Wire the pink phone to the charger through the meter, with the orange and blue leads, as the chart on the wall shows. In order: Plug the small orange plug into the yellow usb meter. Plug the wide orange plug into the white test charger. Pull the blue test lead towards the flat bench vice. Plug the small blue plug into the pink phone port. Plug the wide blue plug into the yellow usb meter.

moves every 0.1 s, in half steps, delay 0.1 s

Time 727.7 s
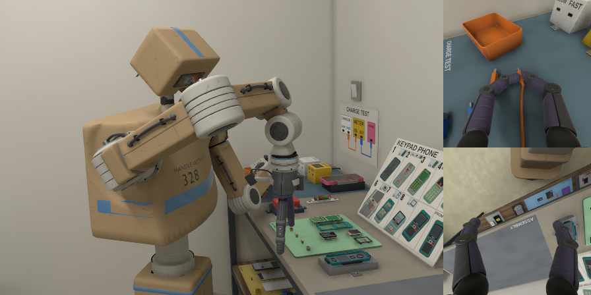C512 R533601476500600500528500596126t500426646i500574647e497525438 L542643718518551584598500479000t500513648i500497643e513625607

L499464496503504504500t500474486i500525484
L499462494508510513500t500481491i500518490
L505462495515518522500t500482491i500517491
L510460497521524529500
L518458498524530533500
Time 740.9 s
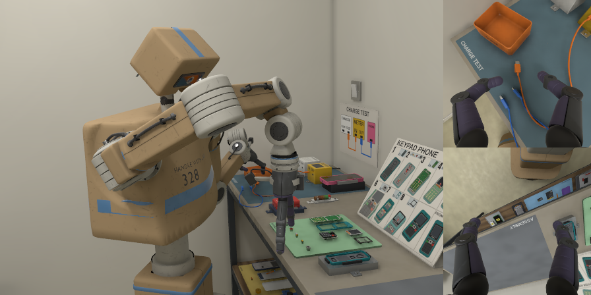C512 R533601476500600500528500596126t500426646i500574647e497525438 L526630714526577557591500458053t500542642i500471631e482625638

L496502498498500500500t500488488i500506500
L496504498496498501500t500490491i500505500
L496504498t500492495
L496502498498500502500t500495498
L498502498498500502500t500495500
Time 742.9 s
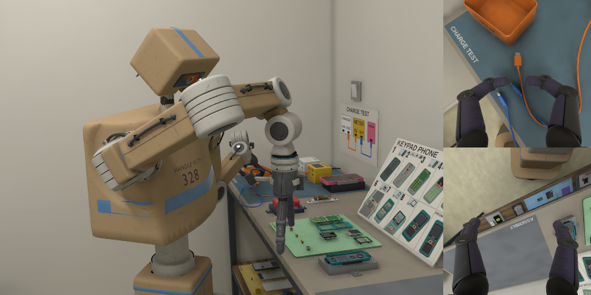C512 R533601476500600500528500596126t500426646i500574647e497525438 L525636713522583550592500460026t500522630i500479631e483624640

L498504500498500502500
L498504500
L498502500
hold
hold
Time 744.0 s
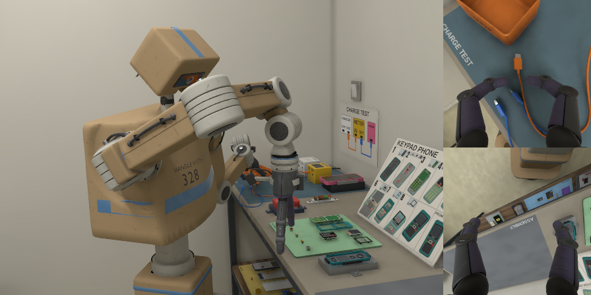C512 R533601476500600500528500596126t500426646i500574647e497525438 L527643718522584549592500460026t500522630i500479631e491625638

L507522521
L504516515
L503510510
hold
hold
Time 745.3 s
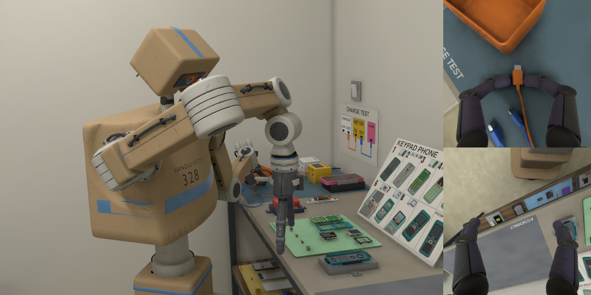C512 R533601476500600500528500596126t500426646i500574647e497525438 L529648723522584550592500460018t500518630i500483630e497624637

Lt500497500i500505500
Li500505500
Lt500501500i500502499
Lt500499499i500504498
hold
Lt500497499i500505498
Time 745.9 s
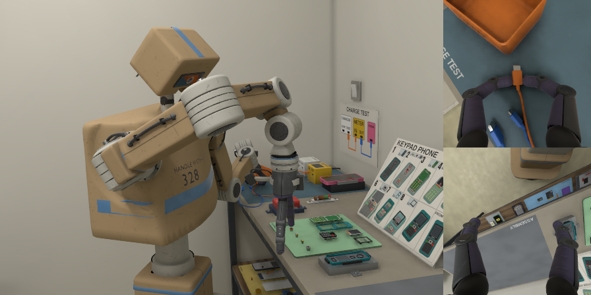C512 R533601476500600500528500596126t500426646i500574647e497525438 L529648723522584550592500460014t500517629i500486630e497624637

hold
L498500498
hold
hold
Lt500496499i500507497
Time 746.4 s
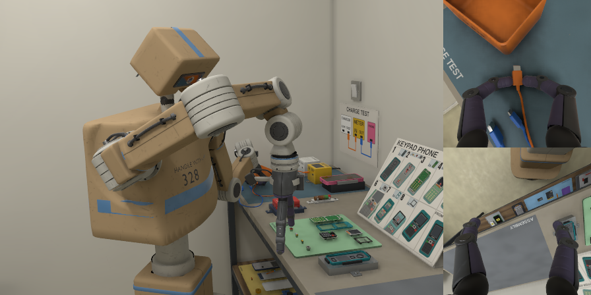C512 R533601476500600500528500596126t500426646i500574647e497525438 L530648723522584550592500460013t500516629i500486630e497624637

Lt500490495i500516491
Lt500484490i500524483
Lt500483489i500526481
Lt500483490i500527481
Lt500484491
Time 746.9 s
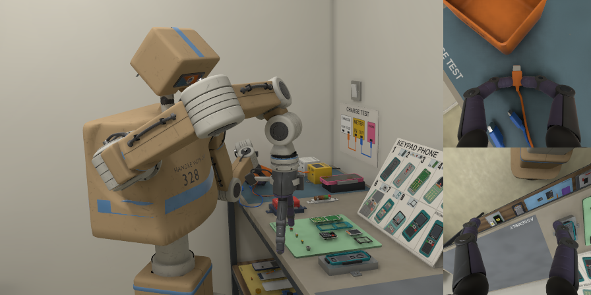C512 R533601476500600500528500596126t500426646i500574647e497525438 L529648723521584550592500460010t500514628i500487629e497624637

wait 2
L498498498
L498496498
L500486500
L502478500500502498500t500485492i500525482
L506474503500508500500t500489495i500521487
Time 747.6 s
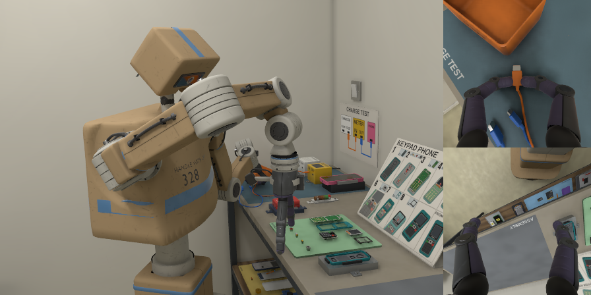C512 R533601476500600500528500596126t500426646i500574647e497525438 L530646723522584549591500459010t500514628i500487630e496624638

L507476505498516500500t500492497i500516491
L513476508498526502500t500494498i500514493
L521472513498532502500i500514492
L526474517498536504500
L532474520498538504500t500493496i500514491
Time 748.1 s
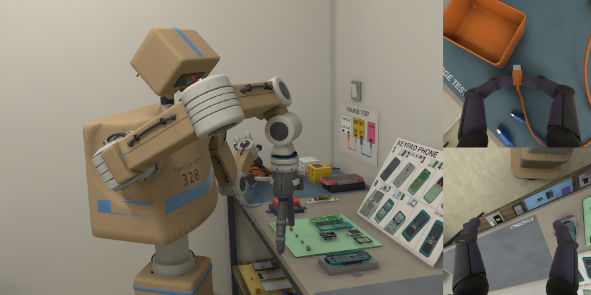C512 R533601476500600500528500596126t500426646i500574647e497525438 L535640726531586541579501438011t500515629i500487631e505619644

L538476523498538504500
L543478525496538503500
L553480531496536503500t500492496i500515490
L557484531498532502500t500490495i500518488
L555488531500526502500t500488494i500521486
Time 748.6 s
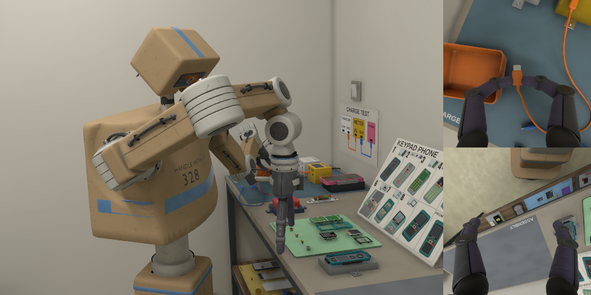C512 R533601476500600500528500596126t500426646i500574647e497525438 L549636733539588526554501416011t500515629i500487630e515606655

L549490528500520500500t500486492i500523483
L538492521500512500500t500485491i500525481
L527494513500508500500t500483489i500527478
L511496505t500484490
Lt500485491i500525480
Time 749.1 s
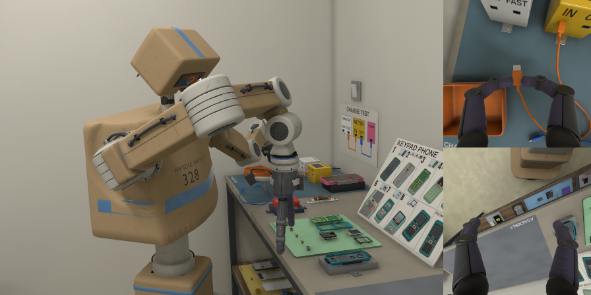C512 R533601476500600500528500596126t500426646i500574647e497525438 L558635738541589520543500410009t500514629i500488630e518596662

Lt500489494i500521486
Lt500492497i500516490
Lt500494498i500514492
hold
L498496498t500493496
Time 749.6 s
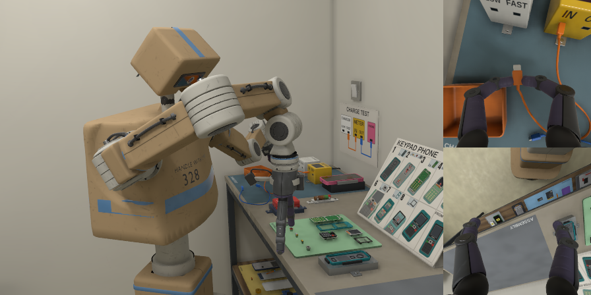C512 R533601476500600500528500596126t500426646i500574647e497525438 L558635738541589521544500410011t500515630i500488630e518596662

L501496494 B499502500
L501496490 B498503500
L501498488 B497504500
L502496486 B496506500
L502496482 B495507500
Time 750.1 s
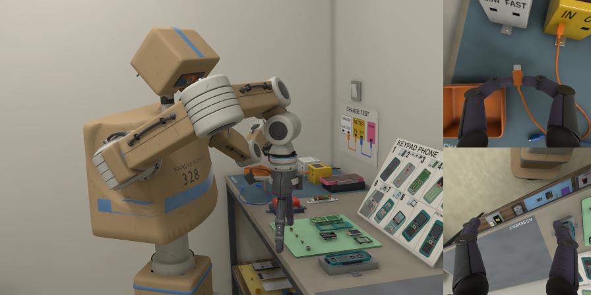C512 R532601478500600500528500596126t500426646i500574647e496525440 L559635738541589521544501410011t500515629i500488630e518598662

L502498480 B495508500
L503496478 B494509500
L505496474 B493510500
L505496474 B493511500
L506498470 B492512500
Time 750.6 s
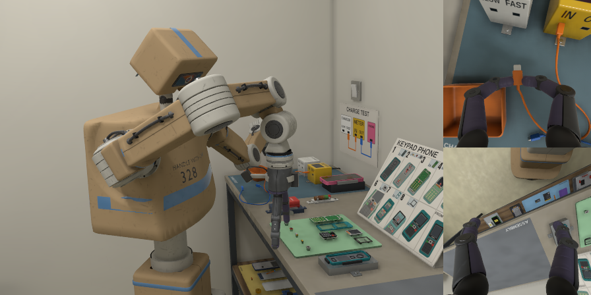C512 R530601484500600500528500596126t500426646i500574647e494525446 L558635738541589521544501410011t500515629i500488630e517602663

L508496471 B492513500
L508496469 B491514500
L508498469 B491513500
L506496468 B491513500
L506496465 B491514500
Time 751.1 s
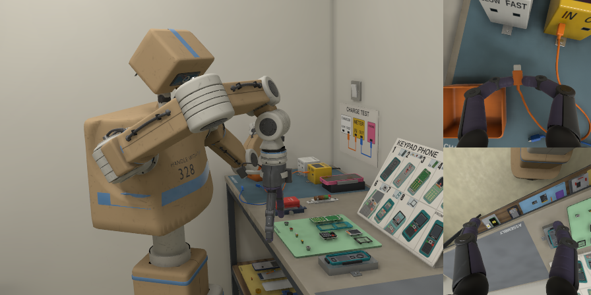C512 R528601492500600500528500596126t500426646i500574647e492525454 L559635738541589521544501410011t500515629i500488630e515607666

L508498467 B491514500
L508498467 B491514501
L508496469 B491514501
L508494469 B491514500
L506498468 B491513500
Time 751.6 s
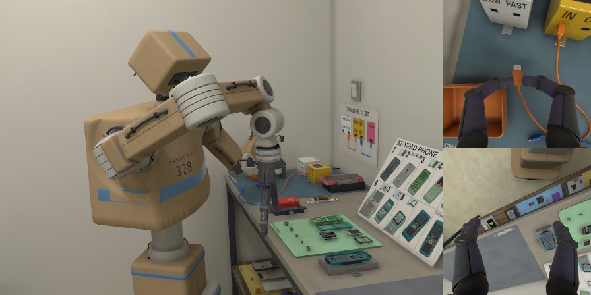C512 R525601501500600500528500596126t500426646i500574647e489525462 L559635738541589521544501410011t500515629i500488630e511611670

L506496470 B491512500
L505496472 B492512500
L505496474 B493511500
L505498476 B494510500
L505496478 B494509500
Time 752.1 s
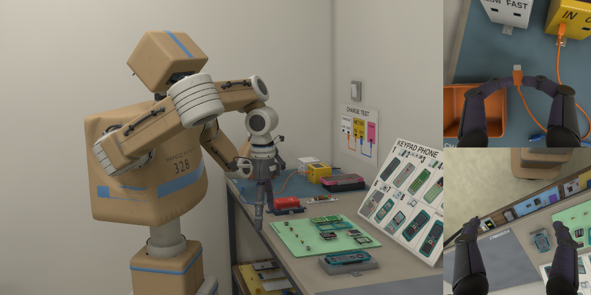C512 R523601508500600500528500596126t500426646i500574647e487525469 L558636738541589521544501410011t500515629i500488630e508614673

L502496480 B495508500
L502496482 B495507500
L502496486 B496506500
L501496490 B497504500
L501496492 B498503500
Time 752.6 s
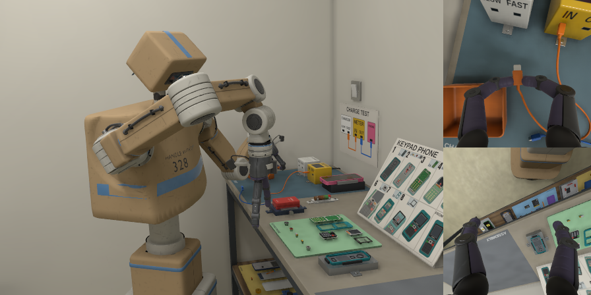C512 R522601512500600500528500596126t500426646i500574647e486525473 L558636739541589521544501410011t500515629i500488630e506616675

hold
hold
hold
L507498507500502500500
L518500516500504500500
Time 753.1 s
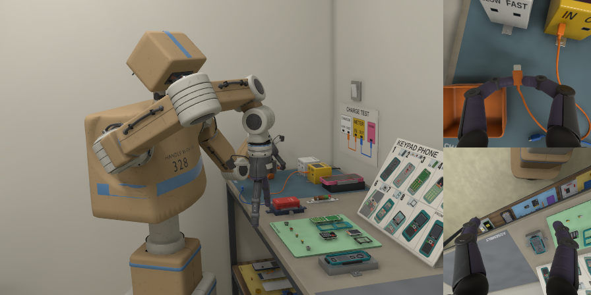C512 R522601512500600500528500596126t500426646i500574647e486525474 L559636739541589520543501410011t500515629i500488630e506615676

L531502524500508500500
L541502529500514500500
L546504532500520502500t500491496i500516489
L549504530500522502500t500489494i500519486
L545502524500524502500t500487493i500521484
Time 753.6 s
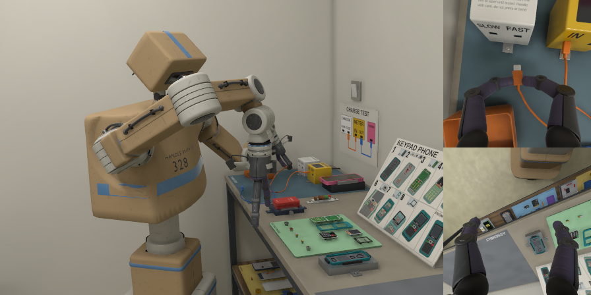C512 R522601512500600500528500596126t500426646i500574647e486525474 L571638747542590514531500405010t500515629i500488630e515604682

L536500515500522500500t500485492i500523482
L525500507500516500500t500484491i500525480
L516498504500510498500t500483490i500526479
L506496501
Lt500487492i500523483
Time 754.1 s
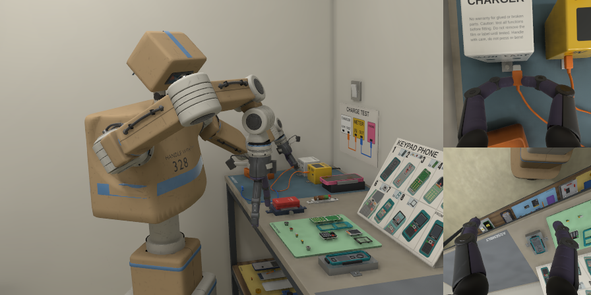C512 R522601512500600500528500596126t500426646i500574647e486525474 L578639749543590507518500402009t500514629i500488630e519596687

Lt500491495i500518487
Lt500494498i500514492
Lt500494497
Lt500493497
hold
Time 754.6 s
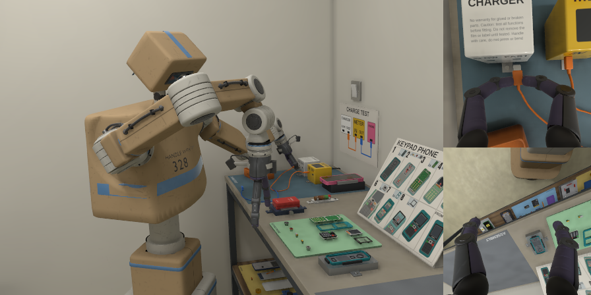C512 R522601512500600500528500596126t500426646i500574647e486525474 L578639749543590508518500402010t500516630i500488630e519597687

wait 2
L502500500496500500500
L508502501490502499500
L508498499490502499500
L506496499494502497500t500491496i500514491
L504496499
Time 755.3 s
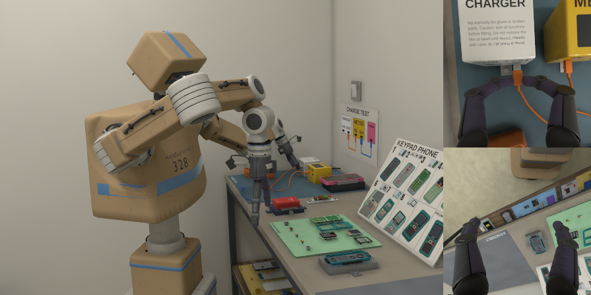C512 R522601512500600500528500596126t500426646i500574647e486525474 L580640749544590502517494402010t500515630i500488630e520592690

L502496500t500492496i500513492
L502496500
L500494502
Lt500491496i500514491
L500496500t500489494i500517488
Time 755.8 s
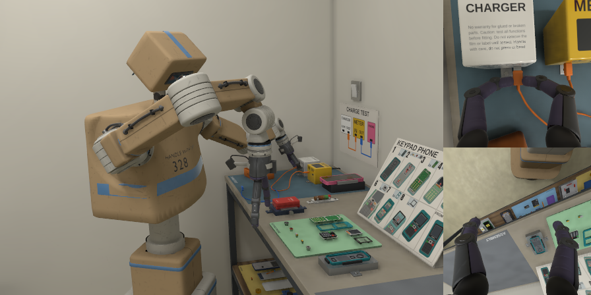C512 R522601512500600500528500596126t500426646i500574647e486525474 L581640750544590502517493402010t500515630i500488630e520591691

L502496500t500487493i500520486
L504496500500500498500t500486492i500522484
L506496501t500484491i500524482
L508494501t500483489i500526479
L510494501t500483490
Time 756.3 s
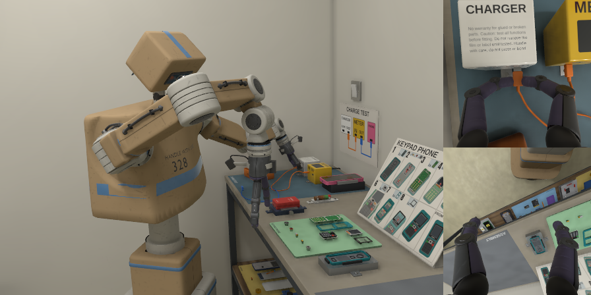C512 R521601512500600500528500596126t500426646i500574647e486525474 L581640750545589501517493402009t500515629i500488629e520589691

L512494503i500526480
L514494504t500483489i500526481
L514494502
L512492501i500525483
L508492501
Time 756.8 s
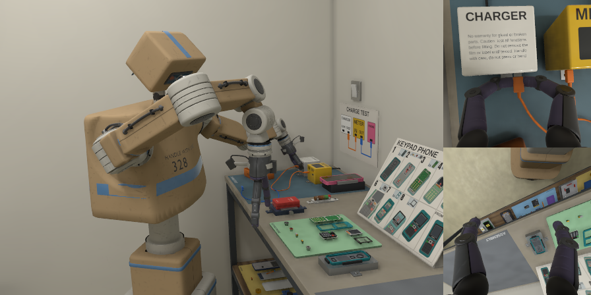C512 R522601512500600500528500596126t500426646i500574647e486525474 L584640751545589501517493402008t500515629i500489628e520586693

hold
hold
hold
L500494500
L496496500
L490494497
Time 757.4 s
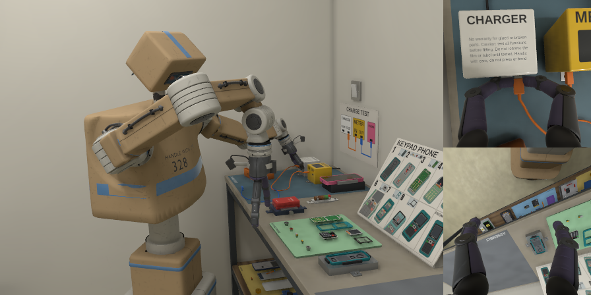C512 R522601512500600500528500596126t500426646i500574647e486525474 L584640751545589502517493402009t500515629i500489628e520586693

L482494496
L471496492502494498500t500484489i500523485
L461502487504488497500t500487492i500518490
L458512483509482493500t500488493i500516492
L460522483511476491500t500486491i500519489
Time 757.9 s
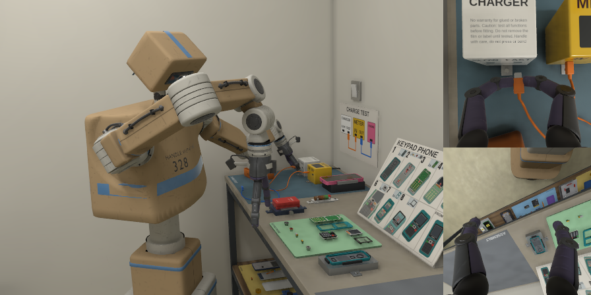C512 R522601512500600500528500596126t500426646i500574647e486525474 L577641749548587509524497403009t500515630i500489629e519600684

L467526488509478491500t500484490i500522486
L477526493507484495500t500483488i500524483
L487522494504490497500
L494514497t500487491i500519488
L498506498t500490494i500514493
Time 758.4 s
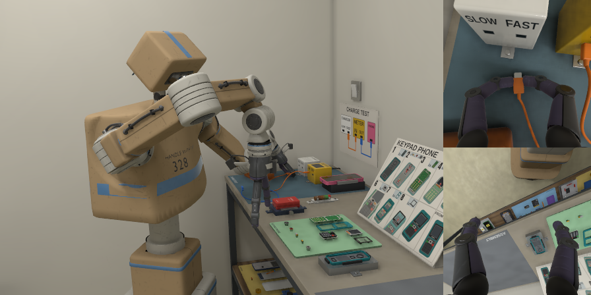C512 R522601512500600500528500596126t500426646i500574647e486525474 L572648748550584520537500407009t500515630i500489629e516609675

Lt500492495i500511494
hold
hold
Lt500496498i500507497
Lt500500501i500501500
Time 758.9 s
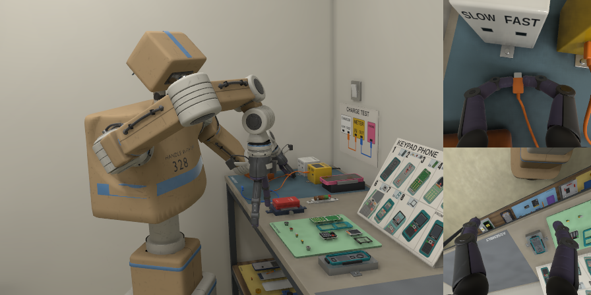C512 R522601512500600500528500596126t500426646i500574647e486525474 L572648748550584520536500407010t500515629i500488629e516609675

Lt500502500i500499500
Lt500504500i500497500
Lt500508501i500493500
Lt500508501i500491500
Lt500507501i500494500
